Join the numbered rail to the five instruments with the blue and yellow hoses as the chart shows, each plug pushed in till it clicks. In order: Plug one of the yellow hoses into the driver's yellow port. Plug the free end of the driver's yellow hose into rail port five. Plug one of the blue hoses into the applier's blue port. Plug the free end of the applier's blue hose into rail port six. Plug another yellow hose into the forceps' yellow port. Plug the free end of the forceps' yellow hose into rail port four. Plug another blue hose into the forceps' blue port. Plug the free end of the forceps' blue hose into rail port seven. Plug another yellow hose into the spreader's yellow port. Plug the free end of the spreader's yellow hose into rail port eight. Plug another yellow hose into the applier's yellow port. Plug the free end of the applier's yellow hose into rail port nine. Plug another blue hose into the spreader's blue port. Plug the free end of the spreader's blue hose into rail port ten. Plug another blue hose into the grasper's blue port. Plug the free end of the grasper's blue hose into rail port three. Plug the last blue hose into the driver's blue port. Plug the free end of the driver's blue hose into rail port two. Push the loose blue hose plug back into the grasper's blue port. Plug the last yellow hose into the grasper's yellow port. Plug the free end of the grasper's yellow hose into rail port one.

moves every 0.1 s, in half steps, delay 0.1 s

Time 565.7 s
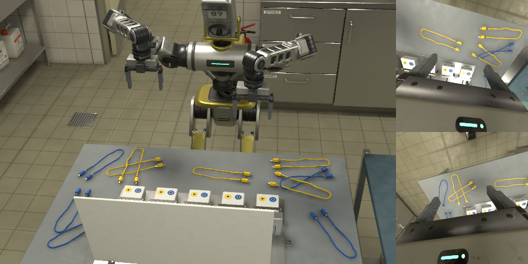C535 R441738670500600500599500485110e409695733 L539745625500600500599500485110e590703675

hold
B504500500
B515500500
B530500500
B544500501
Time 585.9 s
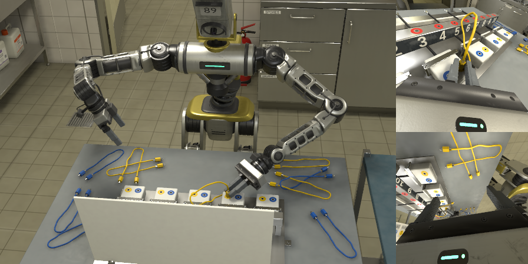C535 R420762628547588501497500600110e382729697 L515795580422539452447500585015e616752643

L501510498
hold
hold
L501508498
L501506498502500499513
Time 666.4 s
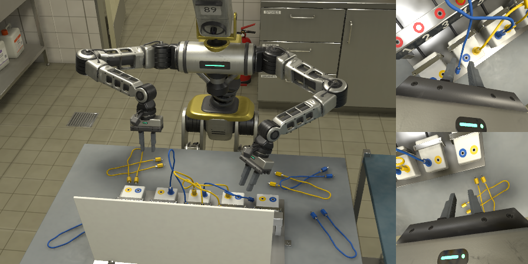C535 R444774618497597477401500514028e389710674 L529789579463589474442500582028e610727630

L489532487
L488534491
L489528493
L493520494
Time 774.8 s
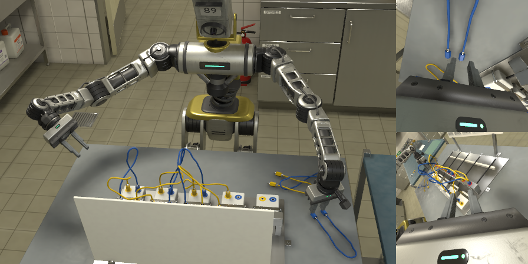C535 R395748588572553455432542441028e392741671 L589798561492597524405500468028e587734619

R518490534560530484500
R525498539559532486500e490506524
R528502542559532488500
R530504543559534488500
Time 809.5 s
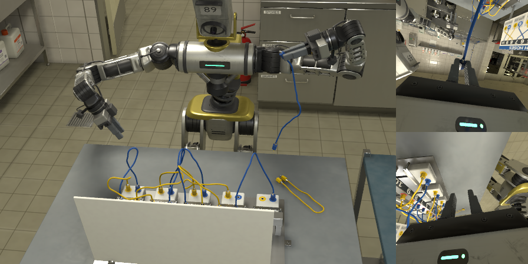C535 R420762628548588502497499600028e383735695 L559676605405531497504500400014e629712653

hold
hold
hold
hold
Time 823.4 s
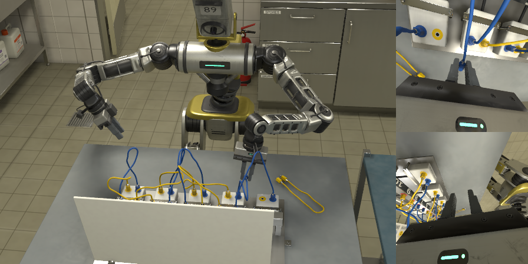C535 R420762628548588502497499600028e383735695 L531785591482598492404484523015e600753631

L506364493473546532500
L516378494473546532500
L526392478475544533500
L532400463475544533500
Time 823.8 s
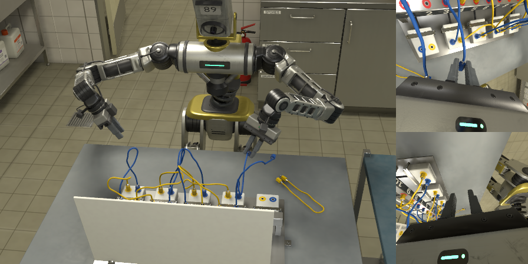C535 R420762628548588502497499600028e383735695 L535755589451587488428468562015e611744634

L529414445471542532500
L522434431467538531500
L506460413465536530500
L493480401463534530500
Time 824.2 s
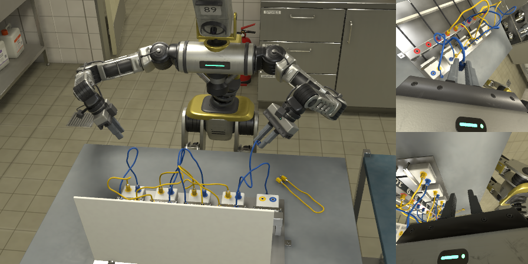C535 R420762628548588502497499600028e383735695 L539740574429569488459472587015e609742632

L479492397461530529500
L470504401461526529500
L471528420465522524500
L476554442470516519500
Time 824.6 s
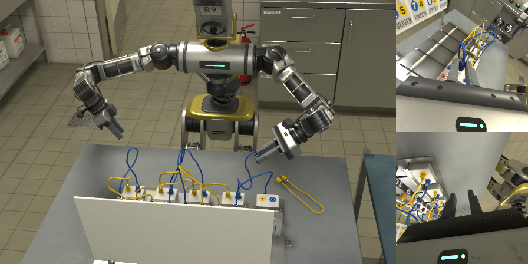C535 R420762628548588502497499600028e383735695 L534741554413549489483491598015e595743624

L486584465481508511500
L493608486490504506500
L499616498
L500612500
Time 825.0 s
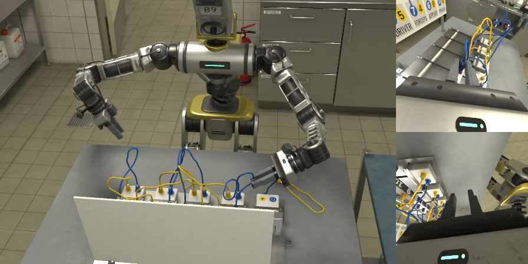C535 R420762628548588502497499600028e383735695 L532763549410542489488500599015e591752626

L500594500
L498572499500500500500
L499546502
L499528502
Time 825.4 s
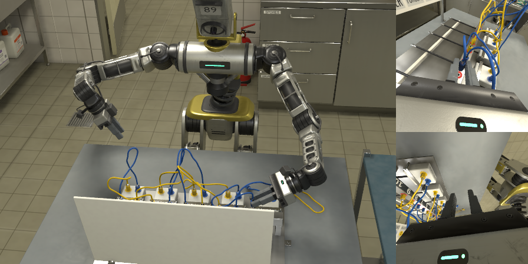C535 R420762628548588502497499600028e383735695 L532779549410541489488500599015e588756627

L500516500
L501508498
hold
L498500499
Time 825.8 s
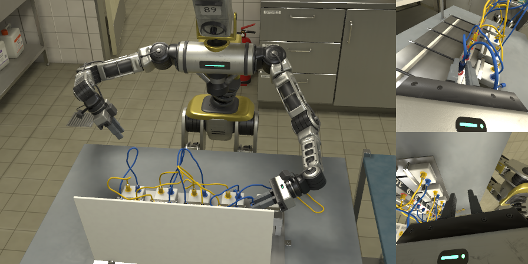C535 R420762628548588502497499600028e383735695 L532781549410542489488500599015e587757627

hold
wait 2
L502502501
L502506501499500498500
L502508501
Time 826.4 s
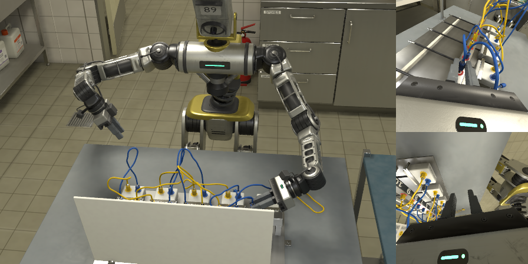C535 R420762628548588502497499600028e383735695 L532782549410542489488500599015e587757627

L500510500
L500512500
L500510500
L500516500
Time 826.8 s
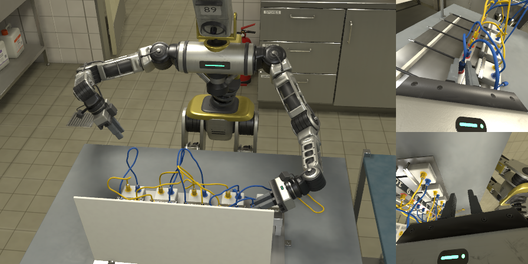C535 R420762628548588502497499600028e383735695 L532783549410542489488501599015e587757627

L500520500
L502526501
L502530501
L502536501
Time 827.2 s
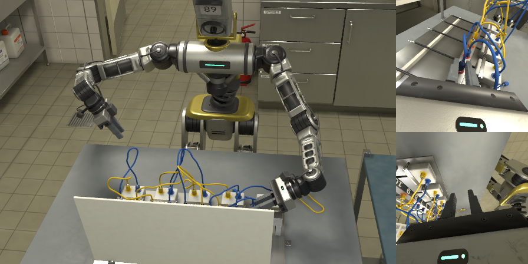C535 R420762629548588502497500600028e383735695 L532783549409540489488502599015e587757627

L502540501
L501504496500500500500
hold
hold
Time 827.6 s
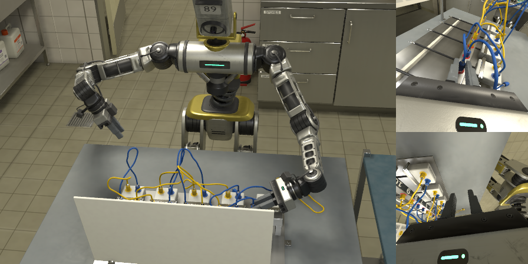C535 R420763628548588502497499600028e383736695 L533783549409539489488502599015e587757627

hold
hold
hold
L500508500
L500510500
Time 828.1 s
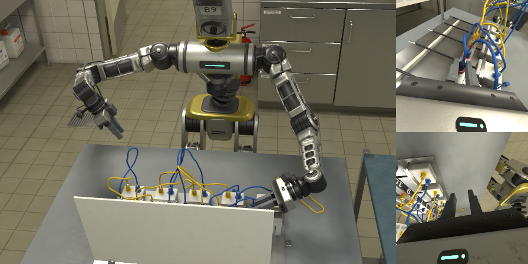C535 R420762628548588502497499600028e383735695 L533783549409539489488502599015e587757627

L500512500
hold
hold
L500502500
L500494500503500497500
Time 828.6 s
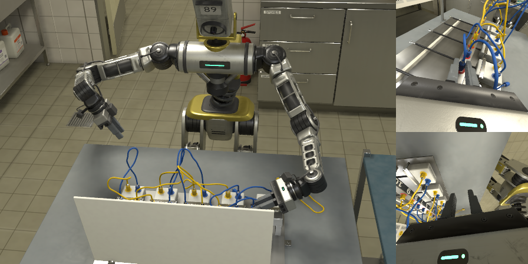C535 R420762628548588502497499600028e383735695 L533783549409539488488502599015e587757627

L496492501505498495500
L494494500506498493500
hold
L498500499
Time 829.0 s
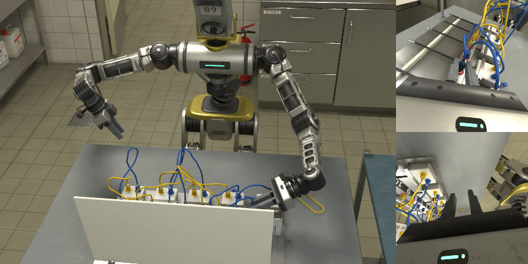C535 R420762628548588502497499600028e383735695 L532782549410543489487499599015e587756627

hold
hold
hold
L498502501
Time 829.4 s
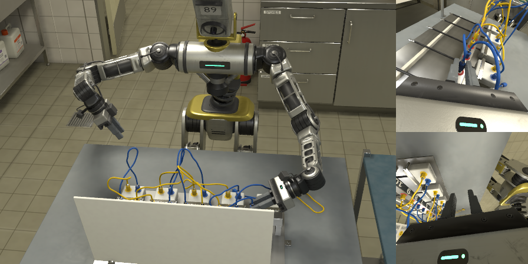C535 R420762628548588502497499600028e383735695 L532782549410543489487499599015e587757627

L498506501499500502500
L500508500
L500510500
L500510500
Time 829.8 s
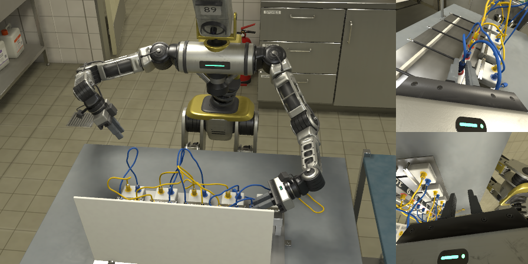C535 R420762628548588502497499600028e383735695 L532783549410542489487499599015e587757627

L500514500
L500516500
L500520500
L500522500501500498500
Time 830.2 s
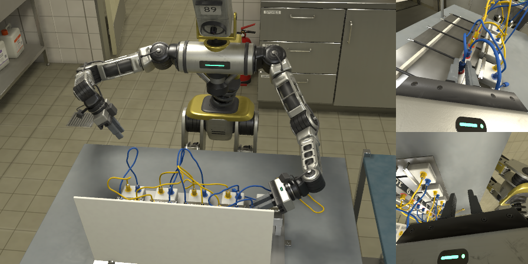C535 R420762628548588502497499600028e383735695 L532784549410541489488500599015e586757627

L500526500
L500528500501500496500
L500532500
L500536500
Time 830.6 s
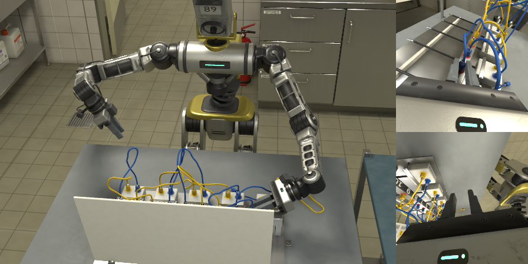C535 R420762629548588502497500600028e383735695 L532785549409540489488501599015e586757627

L502534501
L502538501
L501504496500500500500
hold
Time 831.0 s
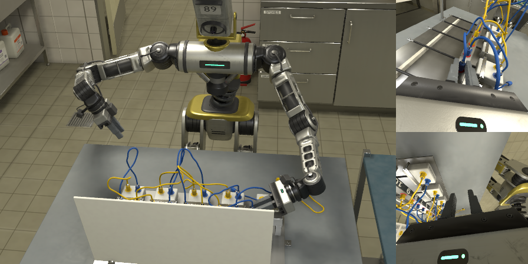C535 R420762629548588502497500600028e383735695 L532786549408539489488501599015e585757627

hold
hold
hold
hold
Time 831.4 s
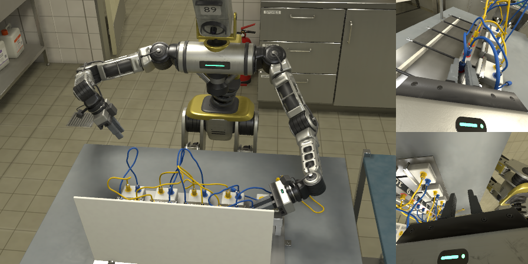C535 R420762628548588502497499600028e383735695 L532785549408539489489501599015e585757627

L501508496
L501510496
L501512496
hold
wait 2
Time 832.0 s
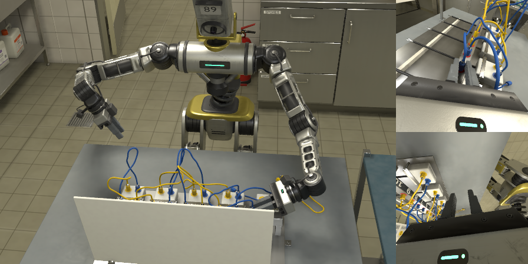C535 R420762629548588502497500600028e383735695 L532785549408538489489501599015e585757626

L501508496
L501506496501498496513
L501504496
hold
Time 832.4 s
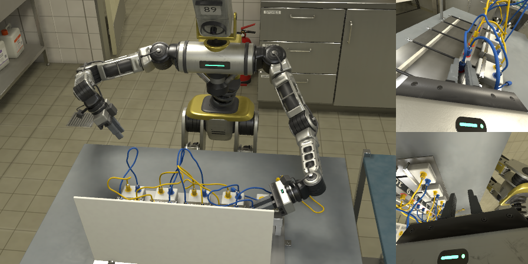C535 R420762628548588502497499600028e383736695 L532786549409539489488500599028e585757627

hold
hold
L510496501
L524490504
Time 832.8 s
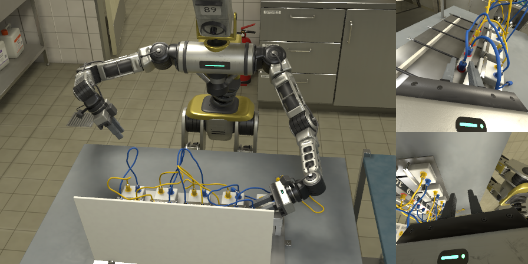C535 R420762628548588502497499600028e383735695 L532786549409540489488500599028e586757627

L544476505
L560462507
L572446508
L576436509
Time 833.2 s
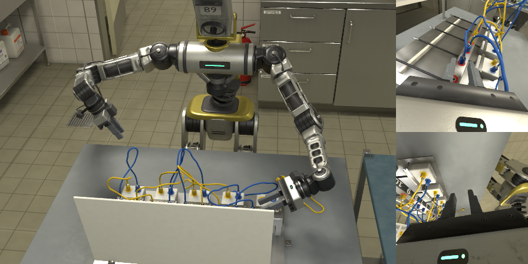C535 R420762628548588502497499600028e383735695 L543779550409540489488501599028e594755629

L574428509502500501500
L570424510507498498500
L562418508518494494500
L549418511529488491500
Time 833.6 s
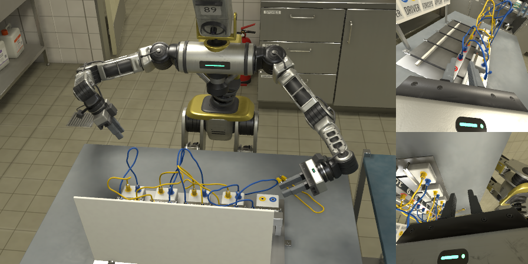C535 R420762628548588502497499600028e383735695 L559763552410541489486497599028e602746629

L524426519543480484500
L498440531553476481500
L470464546557470480500
L445484560557466478500
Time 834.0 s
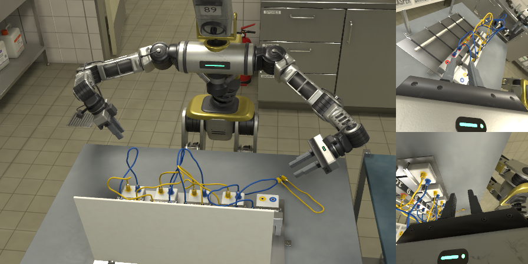C535 R420762628548588502497499600028e383735695 L563748557417556491469467589028e608740631

L430498571555464479500
L425504576553462479500
L425512576552458476500
L428518570550456476500e491502494
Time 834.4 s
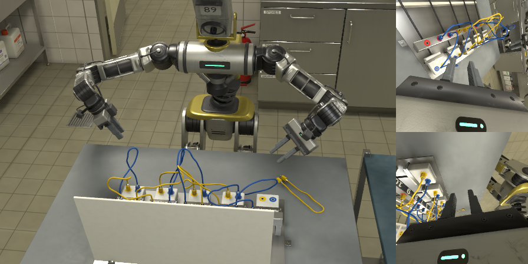C535 R420762628548588502497499600028e383735695 L547748573431572496439444557028e612740634

L439536561547454477500
L449558553545452477500
L462580544541450476500
L472596536538450473500
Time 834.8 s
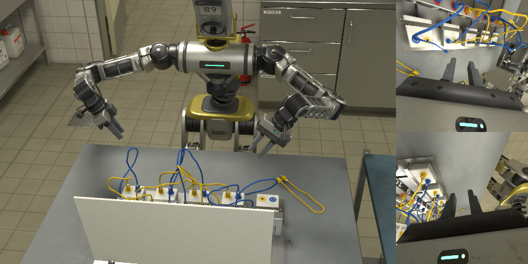C535 R420762628548588502497499600028e383735695 L535758586446584501416446510028e609743633

L477604533534448472500
L477604533532450473500
L477598531524458479500
L479588526517468484500
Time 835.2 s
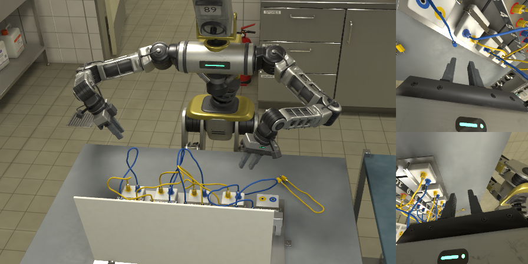C535 R420762628548588502497499600028e383735695 L529781593463593506412468466028e605749632

L482570520509482490500
L486552513503492497500
L492536506
L495524503
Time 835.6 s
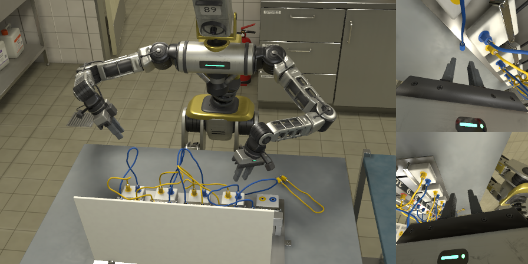C535 R420762628548588502497499600028e383735695 L526795597468595508415475454028e602754633

L496512499
L498506499
L500504500
hold
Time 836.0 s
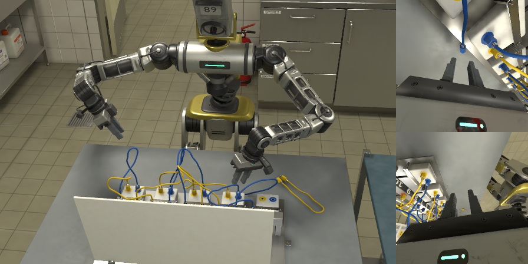C535 R420762628548588502497499600028e383735695 L525798597468595507415475454028e602755633

hold
hold
L501502496497494495500
L504504491492486492500
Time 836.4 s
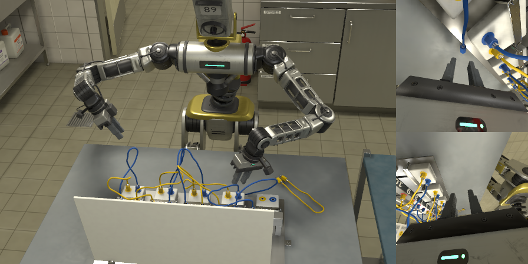C535 R420762628548588502497499600028e383735695 L525798597470595506415476452028e602755633

L506510485483476487500
L508516484479470484500
L505522487483476487500
L501526488490484491500
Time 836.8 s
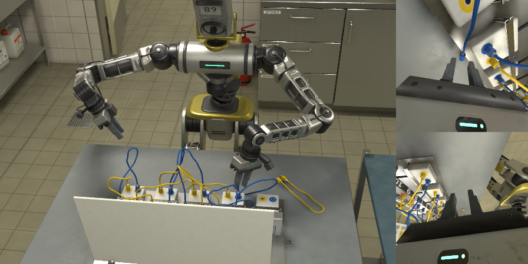C535 R420762628548588502497499600028e383735695 L527801594479597489423477440028e602755633

L498530491495492497500
L495530495
L497522497
L499514498500500500472
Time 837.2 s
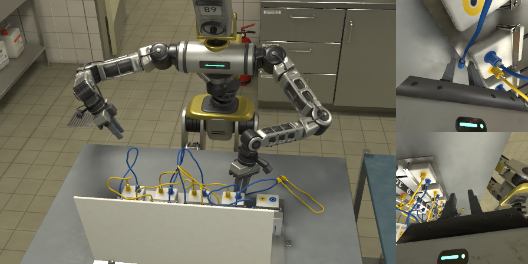C535 R420762628548588502497499600028e383735695 L526807593481597486425477438028e600758634

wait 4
L500500500
hold
hold
L500492500
L500484500498502499500
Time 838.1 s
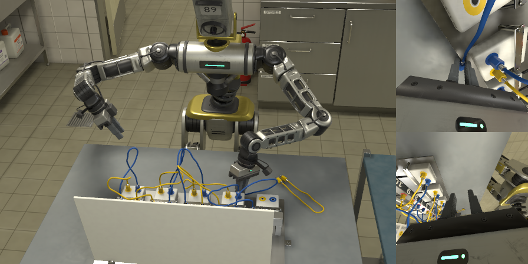C535 R420762628548588502497499600028e383735695 L526808592481597486425477438013e600758634

L502468501494508500500
L504454501489514501500
L506442502480526505500
L506434500471538507500
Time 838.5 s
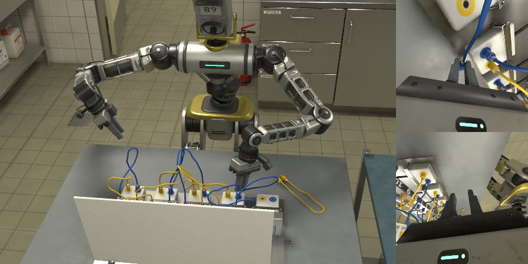C535 R420762628548588502497499600028e383735695 L526800593479596481420472446013e604754634

L512434493463546507500
L518438486459550506500
L523444475456550503500
L530452464452548500500
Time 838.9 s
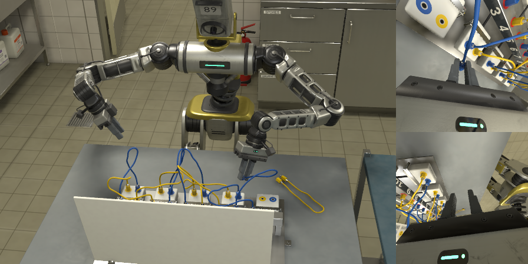C535 R420762628548588502497499600028e383735695 L530785590465586464410458488013e615748640

L536460458451544500500
L540466457449542497500
L547474461448540495500
L554482466446536492500
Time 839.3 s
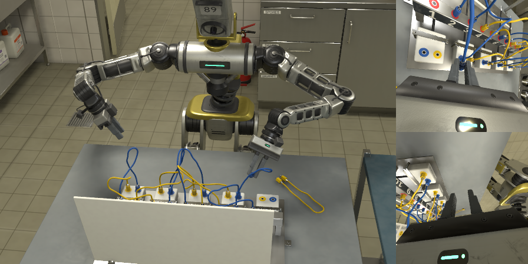C535 R420762628548588502497499600028e383735695 L538777581451570448413464534013e626742651

L556490473445532490500
L553502479447528490500
L543524484457524491500
L532542488467516493500
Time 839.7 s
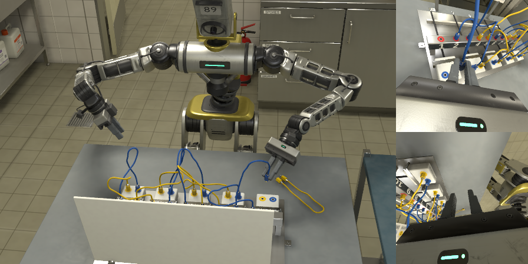C535 R420762628548588502497499600028e383735695 L550776576442551437423490563013e633736661

L516552494480508497500
L504554499492504498500
L500540500
L500526500
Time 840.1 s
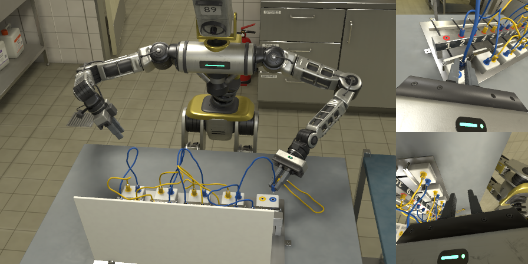C535 R420762628548588502497499600028e383735695 L553787575439544434427500568013e632740662

L500514500
L500508500
hold
hold
